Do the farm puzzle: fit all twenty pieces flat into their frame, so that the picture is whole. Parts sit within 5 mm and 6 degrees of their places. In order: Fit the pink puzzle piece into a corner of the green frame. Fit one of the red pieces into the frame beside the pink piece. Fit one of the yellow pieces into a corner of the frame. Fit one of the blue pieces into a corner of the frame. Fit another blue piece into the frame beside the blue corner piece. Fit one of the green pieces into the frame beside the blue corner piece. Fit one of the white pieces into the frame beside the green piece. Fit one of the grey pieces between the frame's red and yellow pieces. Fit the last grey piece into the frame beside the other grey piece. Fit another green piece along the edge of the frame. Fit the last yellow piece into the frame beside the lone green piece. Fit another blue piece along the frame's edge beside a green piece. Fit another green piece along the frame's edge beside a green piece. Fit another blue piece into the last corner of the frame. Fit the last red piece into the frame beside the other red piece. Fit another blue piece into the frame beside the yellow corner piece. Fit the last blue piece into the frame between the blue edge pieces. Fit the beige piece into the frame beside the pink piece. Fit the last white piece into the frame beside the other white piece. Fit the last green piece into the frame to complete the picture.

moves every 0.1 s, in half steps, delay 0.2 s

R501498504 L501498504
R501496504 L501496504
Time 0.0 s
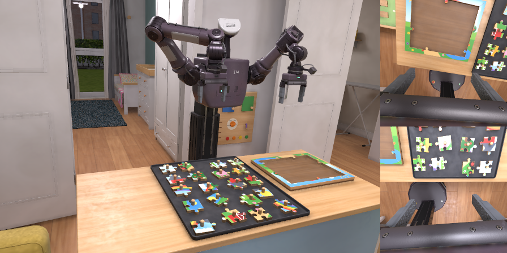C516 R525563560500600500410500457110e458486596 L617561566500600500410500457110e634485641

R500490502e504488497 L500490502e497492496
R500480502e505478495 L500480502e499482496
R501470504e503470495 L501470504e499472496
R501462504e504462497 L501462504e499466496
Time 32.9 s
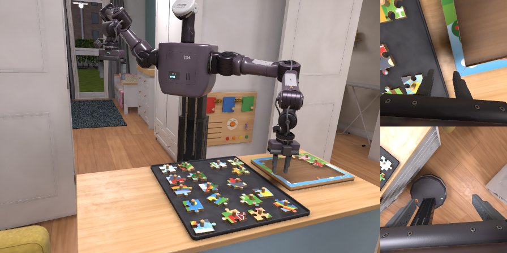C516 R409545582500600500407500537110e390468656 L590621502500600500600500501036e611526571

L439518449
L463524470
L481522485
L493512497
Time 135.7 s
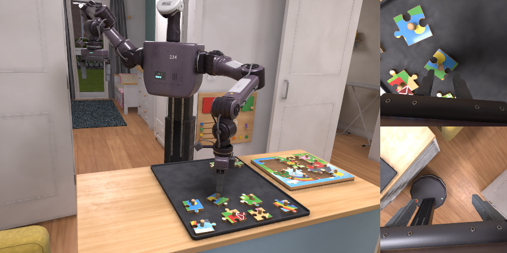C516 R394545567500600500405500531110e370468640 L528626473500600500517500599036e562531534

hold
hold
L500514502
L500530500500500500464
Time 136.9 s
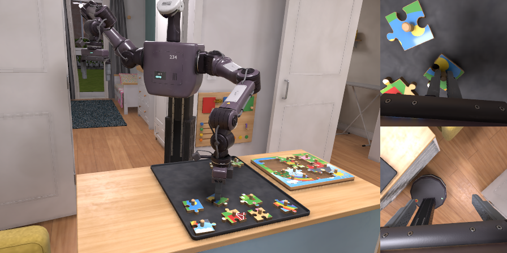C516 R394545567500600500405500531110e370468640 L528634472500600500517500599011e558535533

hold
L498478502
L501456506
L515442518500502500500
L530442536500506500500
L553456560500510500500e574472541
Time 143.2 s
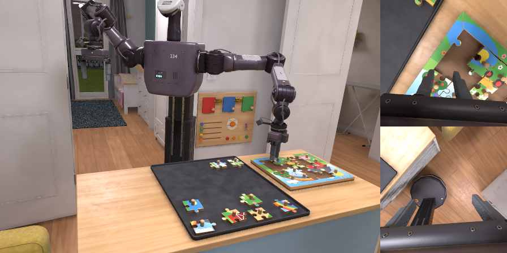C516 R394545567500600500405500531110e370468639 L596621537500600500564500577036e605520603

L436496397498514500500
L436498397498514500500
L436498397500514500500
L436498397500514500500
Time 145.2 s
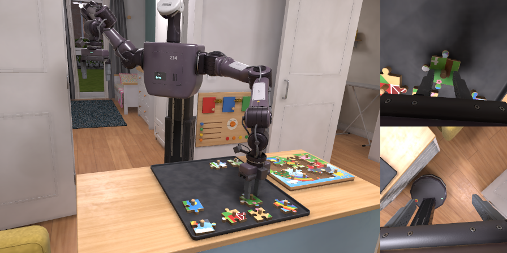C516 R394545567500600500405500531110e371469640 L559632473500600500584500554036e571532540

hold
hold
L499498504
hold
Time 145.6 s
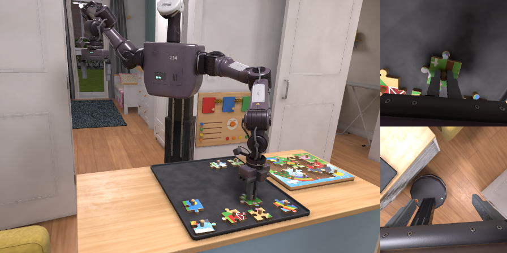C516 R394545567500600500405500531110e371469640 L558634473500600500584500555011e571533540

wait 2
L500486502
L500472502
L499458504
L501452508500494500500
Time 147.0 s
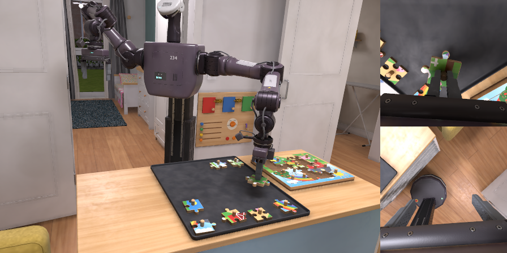C516 R394545567500600500405500531110e371469640 L568620488500600499533501594011e588528555

L534498561502428500500
L534498561500428500500
L534498561500428500500
L536498561500428500500
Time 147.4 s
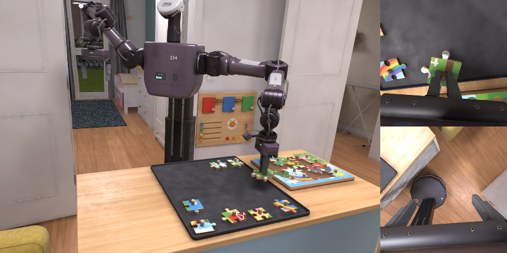C516 R394545567500600500405500531110e371469640 L575620500500600500479500598011e596526567

L536498561500428500500
L534498561500428500500
L534498561500428500500
L534498561500430502500
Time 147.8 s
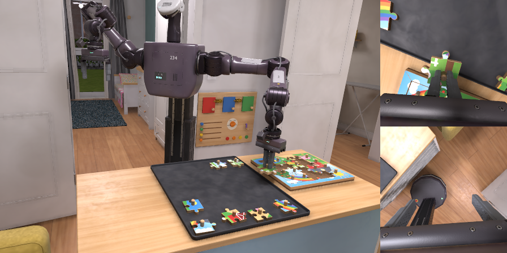C516 R394545567500600500405500531110e371469640 L584620513500600500430500572011e601523580

L534498561500430502500e509492555
L534500561500428500500e508496560
L534502559500428500500
L534506559500430500500
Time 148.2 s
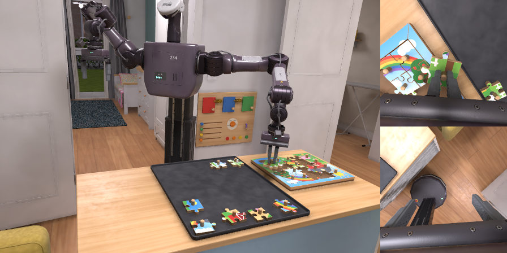C516 R394545567500600500405500531110e371469640 L592620527500600500403500525011e604520593

L529510552500438500500
L523510541500450500500
L514512526500466500500
L509510515500478500500
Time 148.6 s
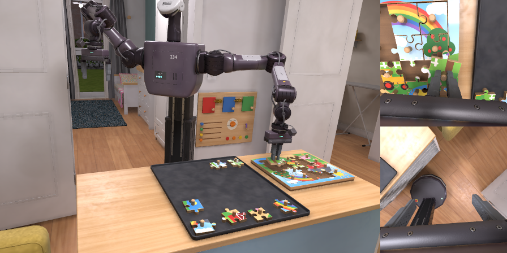C516 R394545567500600500405500531110e370468639 L599621539500600500404500473011e604518605

L503506508500488500500
hold
hold
hold
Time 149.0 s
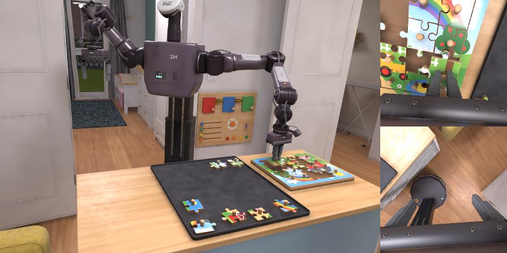C516 R394545567500600500405500531110e370468639 L601624542500600500411500455011e604518607

L498500502
L498504502
L498508502
L498510502
L498510502e501506494
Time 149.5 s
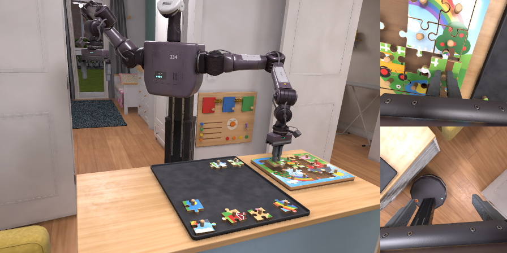C516 R394545567500600500405500531110e370468639 L601625543500600500411500455011e604518607

L498508502500500498500e501506494
Re502502498 L498508502e501506494
L498510502
L498508502
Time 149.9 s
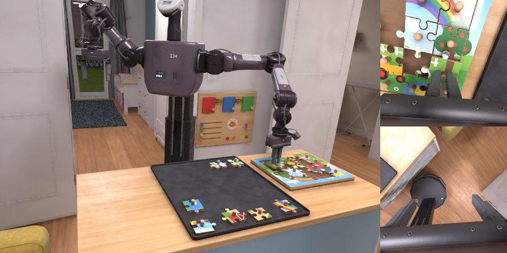C516 R394545567500600500405500531110e370467639 L601627542500600500411500455011e604519606

L500508502
L500510502
L498510502
L498508502
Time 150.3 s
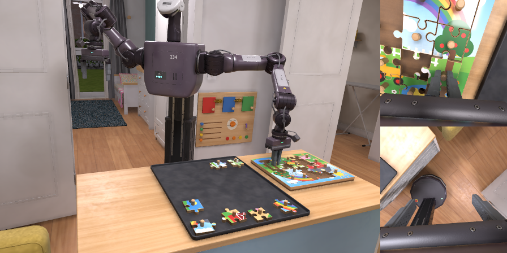C516 R394545567500600500405500531110e370468639 L601630543500600500411500455011e604519605

L498508502
L498506502
hold
hold
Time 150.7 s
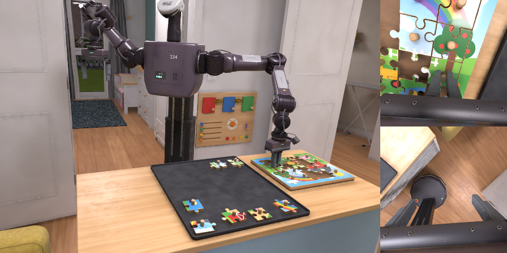C516 R394545567500600500405500531110e370468639 L601632543500600500411500455011e605520603

L498498502500500500525
hold
hold
hold
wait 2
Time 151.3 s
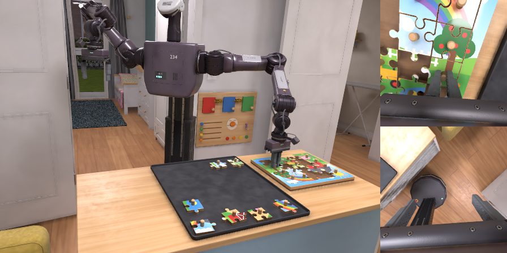C516 R394545567500600500405500531110e370468639 L601632543500600500411500455012e605520603

hold
hold
L500476500
L495454497500502500500
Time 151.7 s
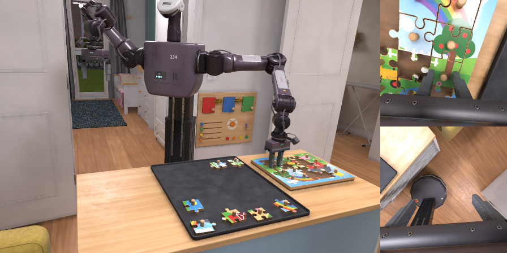C516 R394545567500600500405500531110e370468639 L601632543500600500411500455036e605520603

L473450484500512500500
L449458462500524500500
L427472441500534500500
L413486427500540500500
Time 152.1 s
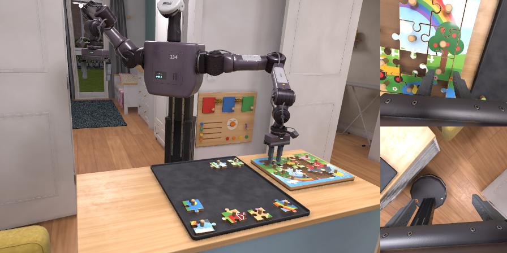C516 R394545567500600500405500531110e370468639 L597624539500600500408500461036e604519605

L408494422500540500500
L408496424500540500500
L407498426500542500500
L407498426500542500500
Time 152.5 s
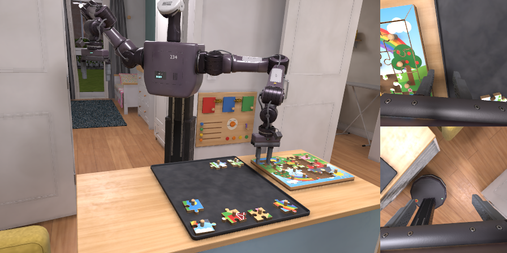C516 R394545567500600500405500531110e371468639 L579621523500600500401500489036e603521589

L406498424500540500500
L406498422500540500500e445514398
L408498422500542500500e435506401
L408496424498542500500
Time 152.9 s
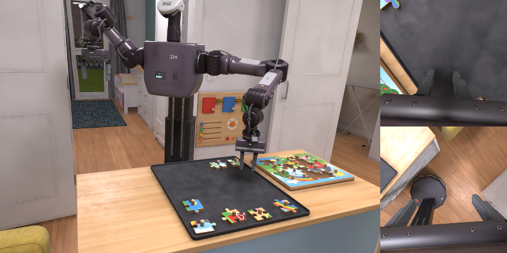C516 R394545567500600500405500531110e370468640 L558621506500600500402500521036e596526567

L407496426498540500500
L406496424498540500500
L408498424498542500500
L406500424500542500500e385496430
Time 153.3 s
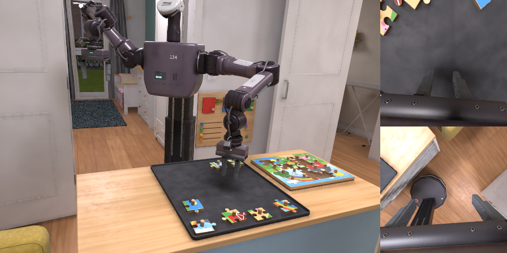C516 R394545567500600500405500531110e371468640 L538621488500600500414500551036e581527547

L407500426500540500500e372490436
L411500426498540498500e362498448
L425512437498534498500
L441520451498528500500
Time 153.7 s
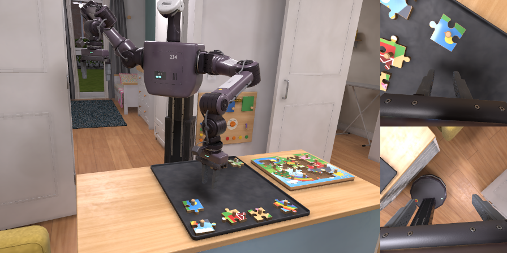C516 R394545567500600500405500531110e370468640 L517622471500600501434499575036e556527531

L463524470498520500500
L481522485498512500500
L495514497498506500500
hold
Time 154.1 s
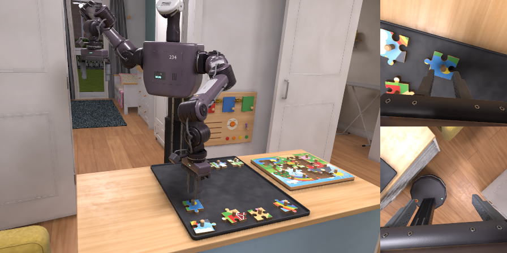C516 R394545567500600500405500531110e370468640 L505626461500600500450500587036e531531527

hold
hold
hold
hold
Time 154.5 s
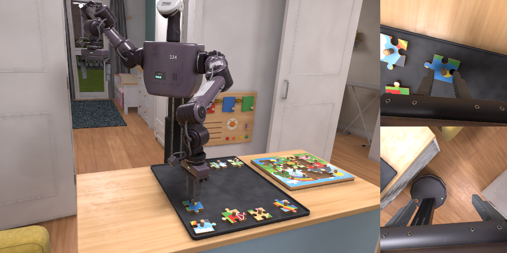C516 R394545567500600500405500531110e370469640 L505627460500600500452500588036e528533527

hold
L503498508
hold
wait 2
L503512506
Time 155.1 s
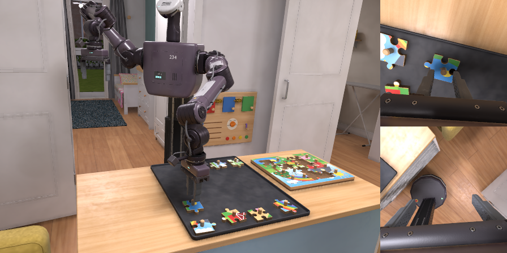C516 R394545567500600500405500531110e370468640 L505628460500600500452500587036e529532527

L503526506500500500464
L501528506
L501520504
L501510506
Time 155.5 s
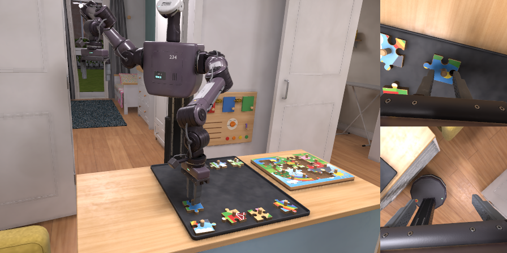C516 R394545567500600500405500531110e370468640 L505630460500600500451500587036e527534527

hold
hold
hold
L503476506
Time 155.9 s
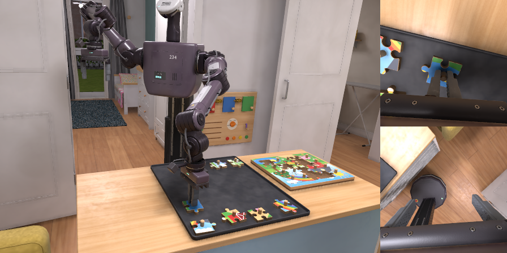C516 R394545567500600500405500531110e370468640 L505633460500600500452500587011e525537528

L508454509500498500500
L522442523500490502500
L541442542502480502500
L567456564502468500500
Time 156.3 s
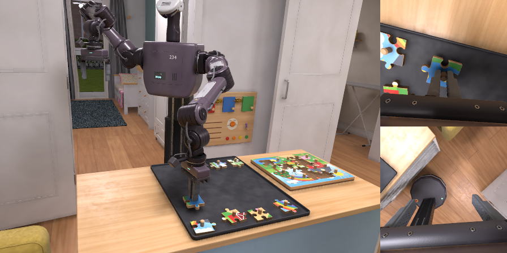C516 R394545567500600500405500531110e370468640 L506627461500600500450500587011e529533527

L586476581500460500500e633480535
L594490590500456500500
L593498594502454502500
L591500594502456502500
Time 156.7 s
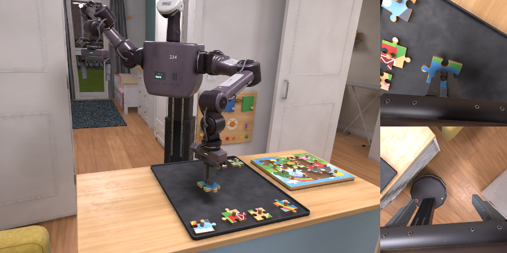C516 R394545567500600500405500531110e370468640 L522619475500600499430501571011e558526532

L590500592502456500500
L588500593502456500500
L589498595500456500500
L589498595500456500500
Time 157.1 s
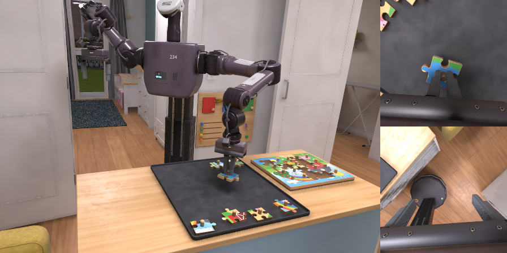C516 R394545567500600500405500531110e370468640 L542620496500600500410500543011e582526548

L587498597502456500500
L585500597502456500500
L585500595500456500500e536486610
L583498596500456500500e529490617
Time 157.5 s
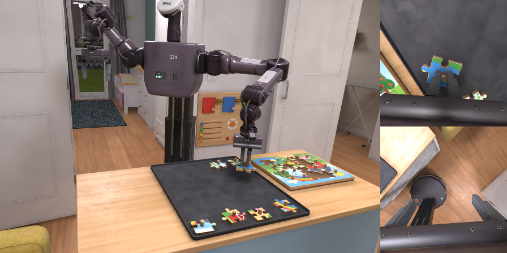C516 R394545567500600500405500531110e370468640 L562619517500600500401500510011e598524571

L583498598500456500500e518492619
L583498598500456500500e505488619
L579502596500458500500e496486608
L569506586502464500500e489490593
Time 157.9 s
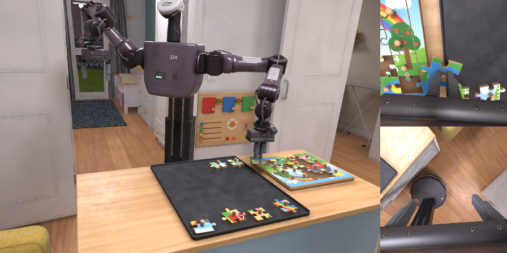C516 R394545567500600500405500531110e371468640 L580619538500600500403500476011e605522598

L556510568502470500500e488490565
L538514546500478498500
L521514527500486498500
L509510515500492500500
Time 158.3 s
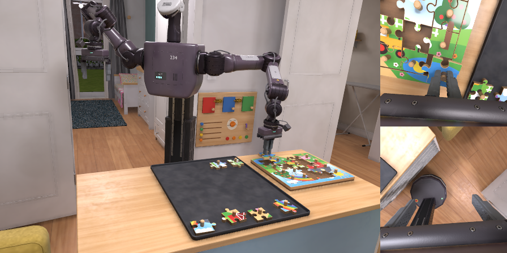C516 R394545567500600500405500531110e371469639 L595621555500600500413500452011e603519618

hold
hold
hold
hold
hold
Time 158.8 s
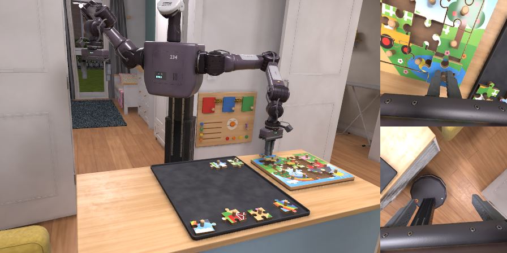C516 R394545567500600500405500531110e371468639 L597623557500600500415500447011e602518621

L498498498
hold
hold
hold
L498500502
